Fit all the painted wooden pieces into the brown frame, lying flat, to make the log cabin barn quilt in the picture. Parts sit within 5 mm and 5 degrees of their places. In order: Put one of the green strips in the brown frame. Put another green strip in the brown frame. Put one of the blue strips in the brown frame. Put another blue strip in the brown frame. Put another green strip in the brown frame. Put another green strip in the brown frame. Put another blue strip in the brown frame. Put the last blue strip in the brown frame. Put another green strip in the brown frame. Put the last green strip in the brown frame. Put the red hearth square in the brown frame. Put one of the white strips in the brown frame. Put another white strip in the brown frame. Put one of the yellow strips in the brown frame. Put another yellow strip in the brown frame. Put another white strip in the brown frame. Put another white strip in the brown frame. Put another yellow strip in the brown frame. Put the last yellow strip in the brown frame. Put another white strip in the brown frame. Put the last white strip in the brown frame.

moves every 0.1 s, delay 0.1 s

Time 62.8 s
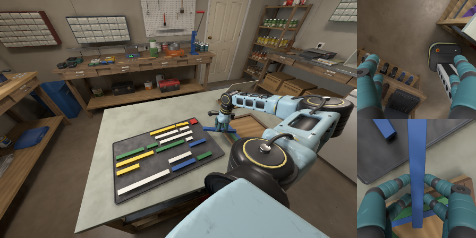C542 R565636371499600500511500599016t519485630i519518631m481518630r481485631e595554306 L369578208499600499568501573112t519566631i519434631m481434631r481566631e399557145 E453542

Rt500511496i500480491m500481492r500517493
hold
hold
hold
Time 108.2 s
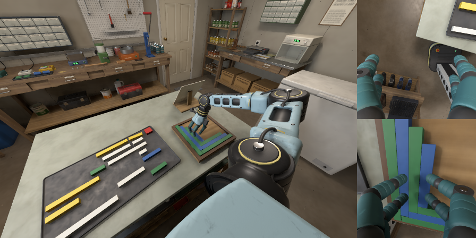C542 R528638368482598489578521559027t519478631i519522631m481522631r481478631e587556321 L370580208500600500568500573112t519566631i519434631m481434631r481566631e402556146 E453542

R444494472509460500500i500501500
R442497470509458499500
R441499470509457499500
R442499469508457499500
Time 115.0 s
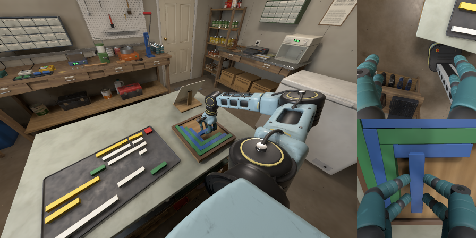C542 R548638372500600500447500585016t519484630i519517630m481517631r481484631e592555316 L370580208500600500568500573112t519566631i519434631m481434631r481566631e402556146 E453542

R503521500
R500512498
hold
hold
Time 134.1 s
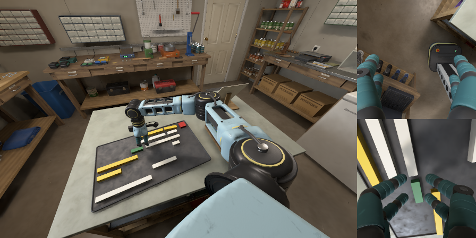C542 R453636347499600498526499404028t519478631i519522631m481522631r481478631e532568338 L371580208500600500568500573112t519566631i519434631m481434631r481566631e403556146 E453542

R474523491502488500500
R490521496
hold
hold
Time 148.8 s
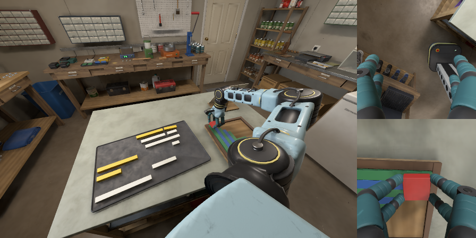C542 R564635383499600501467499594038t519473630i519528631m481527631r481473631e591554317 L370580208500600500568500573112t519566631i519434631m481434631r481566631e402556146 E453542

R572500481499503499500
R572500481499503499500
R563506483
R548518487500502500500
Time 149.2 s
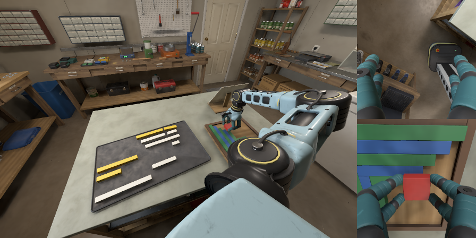C542 R586636377500600500469500595038t519473630i519528631m481527631r481473631e597551308 L370580208500600500568500573112t519566631i519434631m481434631r481566631e402556146 E453542

R530527491
R515528495
R506522497
hold
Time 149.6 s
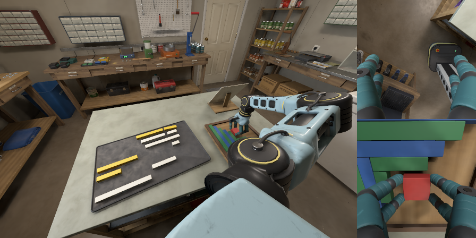C542 R596643374499600500471500596038t519473630i519528631m481527631r481473631e598551307 L370580208500600500568500573112t519566631i519434631m481434631r481566631e402557146 E453542

hold
R500501499
hold
hold
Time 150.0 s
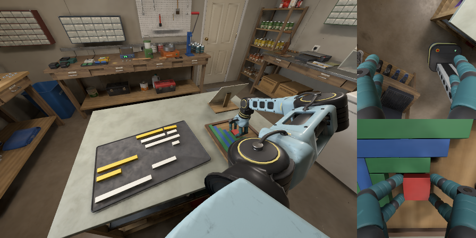C542 R596645374500600500471500596038t519473630i519528631m481527631r481473631e598552308 L370580208500600500568500573112t519566631i519434631m481434631r481566631e402557146 E453542

hold
Rt500506499i500490498m500491498r500510498
Rt500501500i500501500m500501500r500501500
Rt500498500i500502500m500502500r500498500
Rt500496500i500504500m500504500r500496500
Rt500496500i500504500m500504500r500496500
Rt500497500i500503500m500503500
Rt500498500r500497500
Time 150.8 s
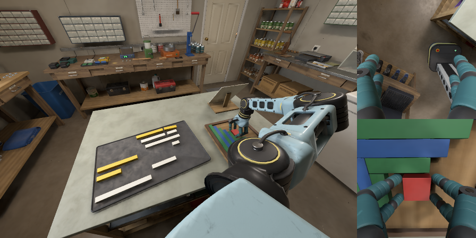C542 R596645374500600500471500596045t519470630i519531631m481531631r481470631e598552308 L370580208500600500568500573112t519566631i519434631m481434631r481566631e402557146 E453542

Rt500498500
R500496500496500498500
R500491501488500496500m500501500
R500490499485500495500
R500492493
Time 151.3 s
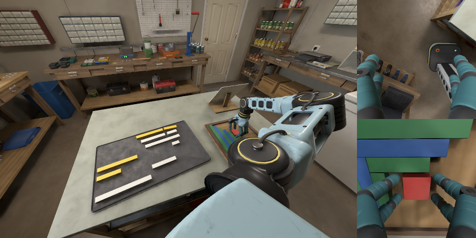C542 R596645375501600497471504596049t519467630i519533631m481533631r481467631e597552310 L370580208500600500568500573112t519566631i519434631m481434631r481566631e402557147 E453542

R502496487
R506498480
R507499479
R505499483
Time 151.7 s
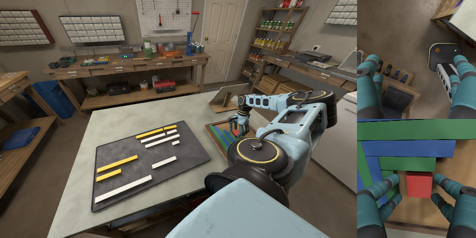C542 R597643371504599487471514595050t519467630i519533631m481533631r481467631e596552311 L370580208500600500568500573112t519566631i519434631m481434631r481566631e402556146 E453542

R503499489
hold
hold
hold
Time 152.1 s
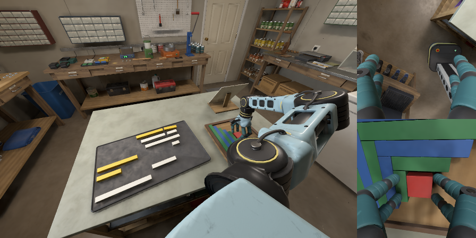C542 R598643368504599487471514595050t519467630i519533631m481533631r481467631e597551308 L370580208500600500568500573112t519566631i519434631m481434631r481566631e402557146 E453542

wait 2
R500500499
R499494500t500511500i500489500m500489500r500511500e502503498
R497484501t500503500i500495499m500495500r500505499
R485477500t500504500i500492499m500492499r500508499
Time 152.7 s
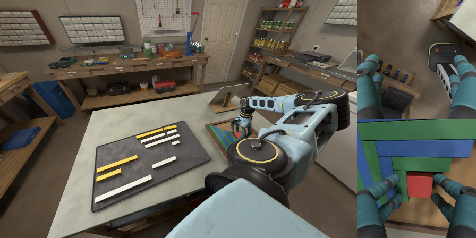C542 R598643367504599486471514595047t519469631i519532631m481532631r481468631e598551308 L370580208500600500568500573112t519566631i519434631m481434631r481566631e402557146 E453542

R467478497501499501500t500505499i500490498m500490498r500510498
R449483494502499501500t500507499i500489498m500489498r500511498
R437491491502498501500t500504501i500497501m500497501r500503501
R432495490503498501500t500500501i500500501m500500501r500501501
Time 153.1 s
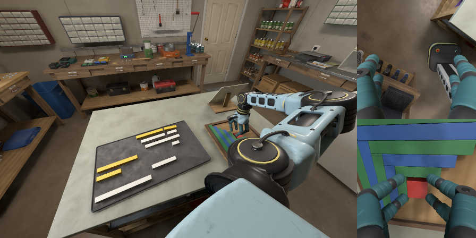C542 R590636367504599487470513595028t519476630i519521630m481521629r481479630e599550306 L370580208500600500568500573112t519566631i519434631m481434631r481566631e402557146 E453542

R431498490503498502500t500506499i500493499m500493499r500508499
R430499490503498502500t500501500i500502501m500502501r500498501
R430500490502498502500i500502501m500502501
R430499490502497502500
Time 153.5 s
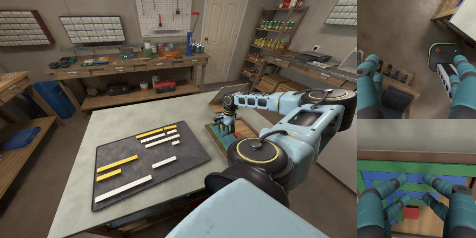C542 R568635365504600491468510594020t519480630i519517630m481517630r481484630e598549307 L370580208500600500568500573112t519566631i519434631m481434631r481566631e402557146 E453542

R430500490502497502500
R430499490503497502500
R430500490503498502500
R430499489503498502500
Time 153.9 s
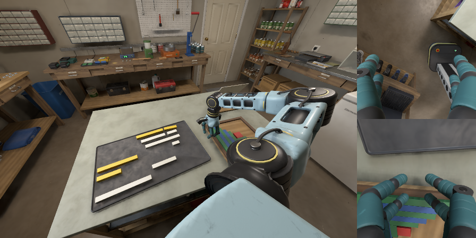C542 R547635362503600493465507593026t519478631i519521631m481521631r481479631e593552314 L370580208500600500568500573112t519566631i519434631m481434631r481566631e402557146 E453542

R430499490503498502500
R430499490503497502500
R430499490503497502500
R432502490503498502500
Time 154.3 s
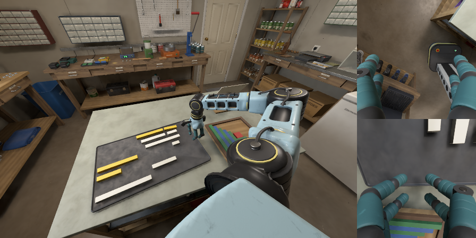C542 R525635360502600496463504593026t519478631i519521631m481521631r481478631e585557323 L370580208500600500568500573112t519566631i519434631m481434631r481566631e403556146 E453542

R435505491503498502500
R447513492e461514522
R465521494502499501500
R483522497
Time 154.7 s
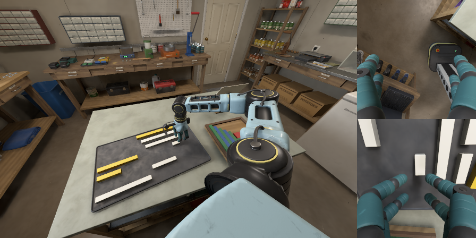C542 R504637357500600499461501592026t519478631i519521631m481521631r481478631e573562331 L371580208500600500568500573112t519566631i519434631m481434631r481566631e403556146 E453542

R494516498
hold
hold
R501500500
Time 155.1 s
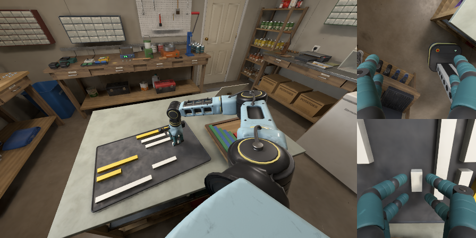C542 R499643356500600500461500592027t519478631i519521631m481521631r481478631e569564333 L371580208500600500568500573112t519566631i519434631m481434631r481566631e403556146 E453542

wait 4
R501499500
hold
hold
R502505500
R502512500
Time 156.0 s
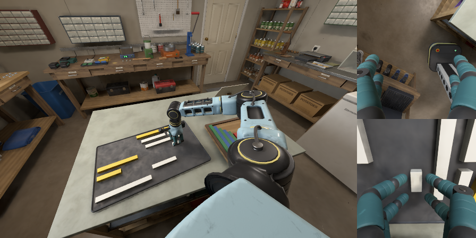C542 R500643357500600500460500592027t519478631i519521631m481521631r481478631e569564333 L371580208500600500568500573112t519566631i519434631m481434631r481566631e403556146 E453542

R502517499500499500500
R501517499
R501513499
hold
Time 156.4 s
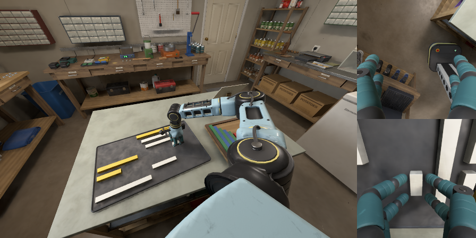C542 R500647357500600500460500592027t519478631i519521631m481521631r481478631e568565333 L371580208500600500568500573112t519566631i519434631m481434631r481566631e403556146 E453542

hold
hold
hold
Rt500504500i500495500m500495500r500505500
hold
